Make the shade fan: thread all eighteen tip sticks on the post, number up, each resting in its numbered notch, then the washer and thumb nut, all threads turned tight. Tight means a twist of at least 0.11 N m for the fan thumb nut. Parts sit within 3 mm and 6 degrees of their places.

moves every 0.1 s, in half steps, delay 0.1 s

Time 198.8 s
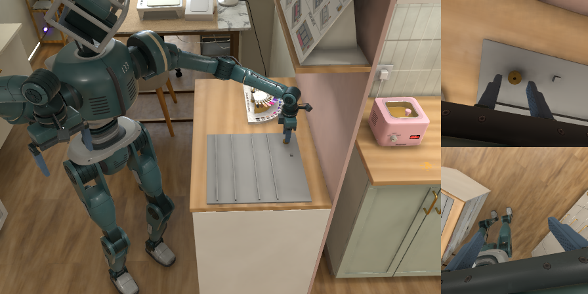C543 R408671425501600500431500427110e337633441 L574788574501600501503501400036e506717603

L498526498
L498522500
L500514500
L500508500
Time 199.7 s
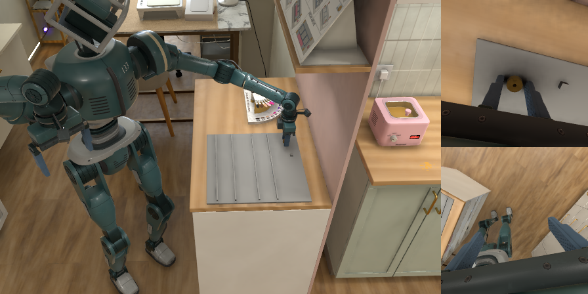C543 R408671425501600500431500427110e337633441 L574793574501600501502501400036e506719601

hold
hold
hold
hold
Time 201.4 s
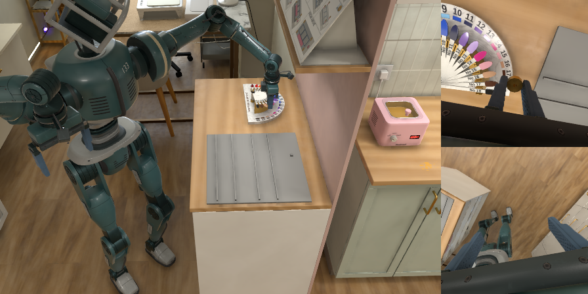C543 R408671425501600500431500427110e337633441 L556769615501600501502501400025e496671629

L457502604
L457502602
L460504594
L463506585
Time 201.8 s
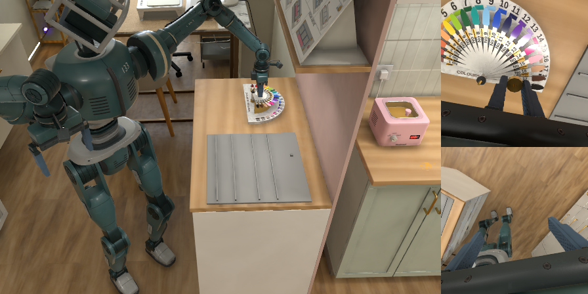C543 R408671425501600500431500427110e337633441 L547770637501600501502501400025e492664631

L471506563
L484504541
L492504519
L495504508
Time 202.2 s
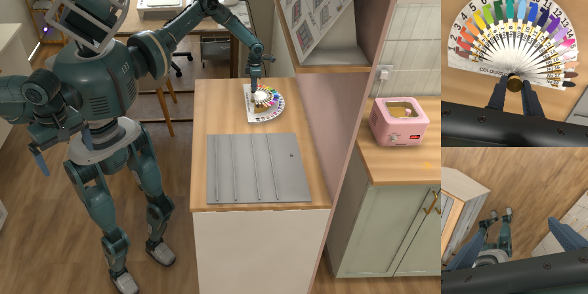C543 R408671425501600500431500427110e337633441 L542771647501600501502501400025e490664633

hold
L500502500
hold
L500500500
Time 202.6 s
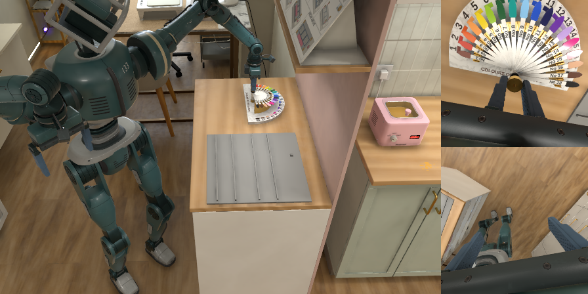C543 R408671425501600500431500427110e337633441 L542771647500600501502501400025e490664633

hold
L500500500
L500502500
L500504500
L500506500
L500506500
L500508500
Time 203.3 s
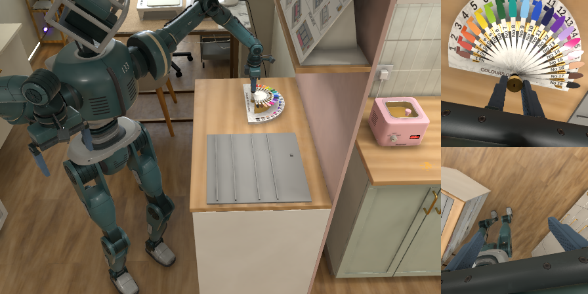C543 R408671425501600500431500427110e337633441 L542772647500600501502501400025e490665633

L500508500
L500506500
L500504498
L500504500
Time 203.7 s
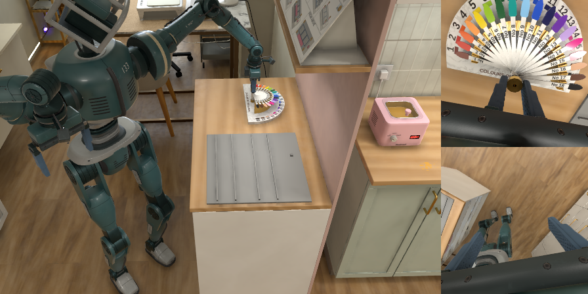C543 R408671425501600500431500427110e337633441 L542774647500600501502501400025e491666633

L500500500
hold
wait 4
L500500500500544500500
L500500500500586500500
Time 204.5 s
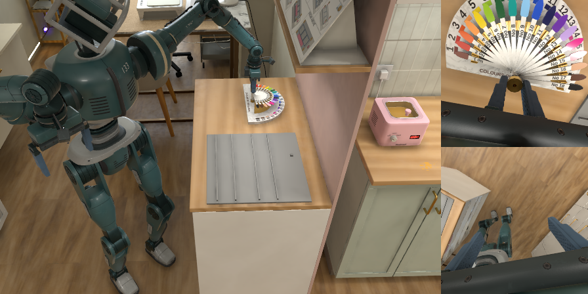C543 R408671425500600500431500427110e337633441 L542774647500600501489501401025e490666634

L500500500500598500500
L500500500500598500500
L500500500500600500500
L500500500500602500500
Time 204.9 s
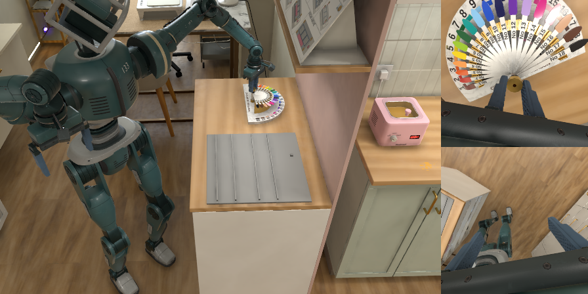C543 R408671425501600500431500427110e337633441 L542774647500600501424501435025e488668636

L500500500500600500500
L500500498500600500500
L500500498500600500500
L500498498500594500500
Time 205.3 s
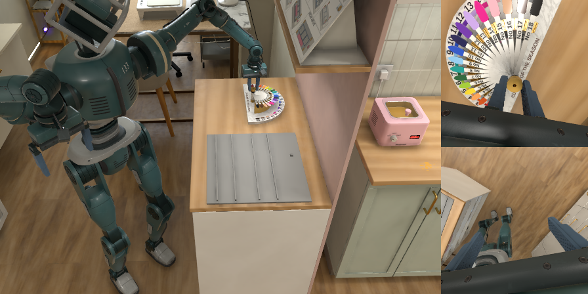C543 R408671425500600500431500427110e337633441 L542774647500600501400500505025e487670638

L500498498500572500500
L500498498500548500500
L500498498500536500500
L500498498500532500500
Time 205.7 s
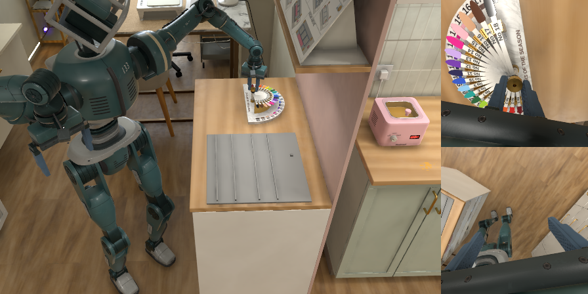C543 R409671425500600500431500427110e337633441 L542774647500600501411500546025e486671638

L500498498500532500500
L498498498500536500500
L498498498500560500500
L498498500500580500500
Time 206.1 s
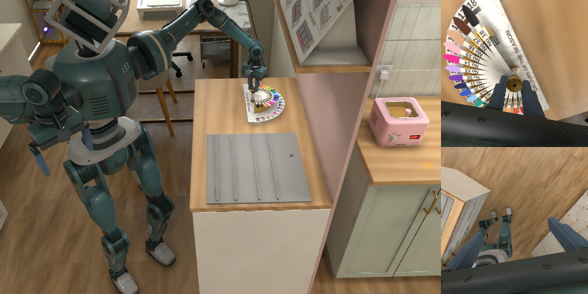C543 R409671425500600500431500427110e337633441 L542774647500600501431500573025e485671639

L498498500500556500500
hold
hold
L498498500500500500500
